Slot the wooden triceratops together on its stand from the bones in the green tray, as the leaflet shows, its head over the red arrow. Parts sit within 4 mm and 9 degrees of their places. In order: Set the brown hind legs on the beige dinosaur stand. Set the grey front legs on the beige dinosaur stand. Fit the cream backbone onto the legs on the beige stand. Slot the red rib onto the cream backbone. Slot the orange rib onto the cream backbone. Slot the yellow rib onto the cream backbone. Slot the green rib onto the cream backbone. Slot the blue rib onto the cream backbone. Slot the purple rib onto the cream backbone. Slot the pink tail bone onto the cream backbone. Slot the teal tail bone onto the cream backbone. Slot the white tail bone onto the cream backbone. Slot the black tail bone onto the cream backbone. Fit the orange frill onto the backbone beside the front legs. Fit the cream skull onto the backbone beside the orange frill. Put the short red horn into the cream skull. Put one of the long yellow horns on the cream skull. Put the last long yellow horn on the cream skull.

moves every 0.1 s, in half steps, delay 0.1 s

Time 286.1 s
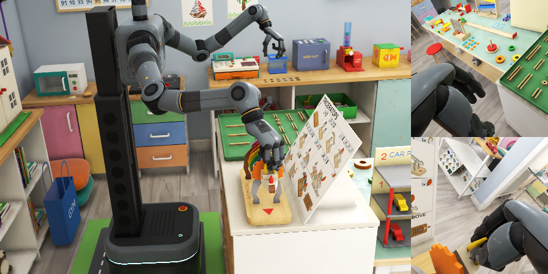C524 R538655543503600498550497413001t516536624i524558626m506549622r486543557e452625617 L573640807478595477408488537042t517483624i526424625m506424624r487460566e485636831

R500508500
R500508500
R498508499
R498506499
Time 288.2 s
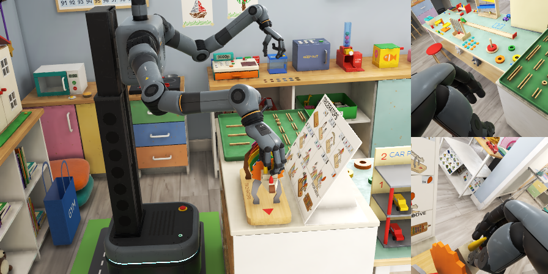C524 R538657543503600498550497413018t517529624i525565625m506562624r487542562e452626618 L573640807478595477408488537042t517483624i526424625m506424624r487460566e485636831

R500498500
R500494500
R500492500
hold
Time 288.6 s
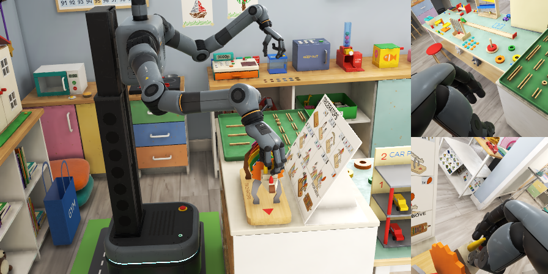C524 R538656543503600498550497413018t517529624i525564625m506564625r487541566e452625618 L573640807478595477408488537042t517483624i526424625m506424624r487460566e485636831

R499500502
hold
R500502500
R500498500t500498500i500502500m500503500
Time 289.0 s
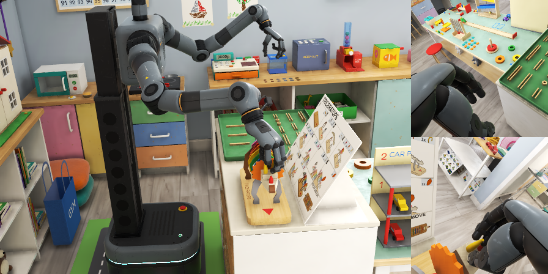C524 R538655543503600498550497413018t517529624i525564625m506564625r487541566e452625617 L573640807478595477408488537042t517483624i526424625m506424624r487460566e485636831

R499478502500498500500t500492500i501508500m500509500
R496452505t500487500i501513500m500514500
R487428515502494501500t500483500i502516500m500517500
R477416530500488503500t500482500i502517500m500517500e466474484
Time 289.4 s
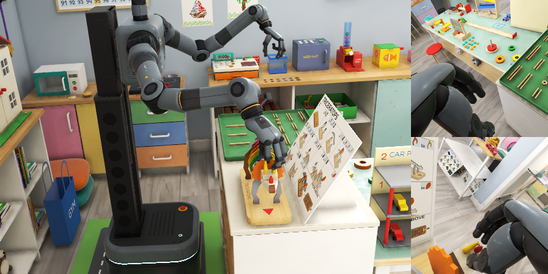C524 R538650543503600498551497414032t517523624i526571625m506571625r487541567e452624617 L573640807478595477408488537042t517483624i526424625m506424624r487460566e485636831

R462422547500482503500t500484500i501515500m500515500
R452432559502476501500
R447440565503474503500
R444446568503472503500
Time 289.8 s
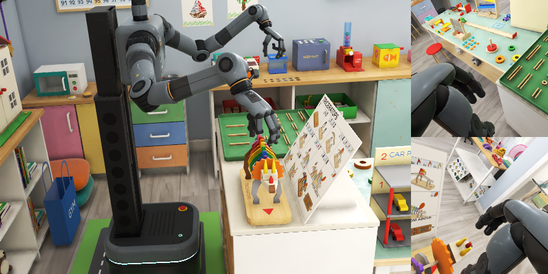C524 R529631554503600498563497422071t517503624i528591625m506591625r487541567e439622614 L573640807478595477408488537042t517483624i526424625m506424624r487460566e485636831

R443450570503472503500
R443450570503472503500
R443450570505472504500
R446452567505472504500
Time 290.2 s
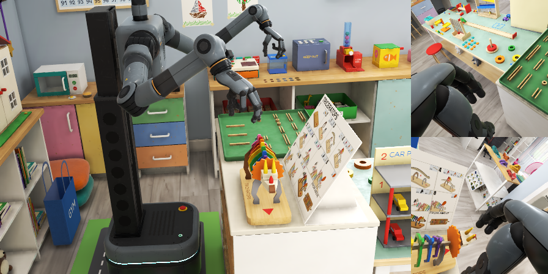C524 R517620568502600500577498436073t517502624i528591625m506592625r487541567e430626615 L573640807478595477408488537042t517483624i526424625m506424624r487460566e485636831

R456462554502478504500
R469472539502484504500
R485488521
R495498506
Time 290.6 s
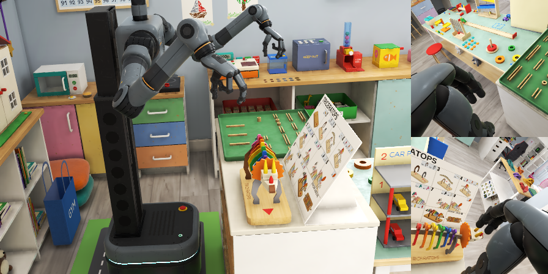C524 R508612579500600500586500448073t517502624i528591625m506592625r487541567e428626615 L573640807478595477408488537042t517483624i526424625m506424624r487460566e485636831

hold
hold
R500502500500498500500
hold
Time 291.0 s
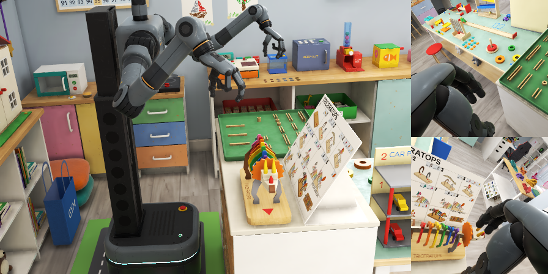C524 R508612579499600501586501449073t517502624i528591625m506592625r487541567e428626615 L573640807478595477408488537042t517483624i526424625m506424624r487460566e485637831

hold
hold
hold
hold
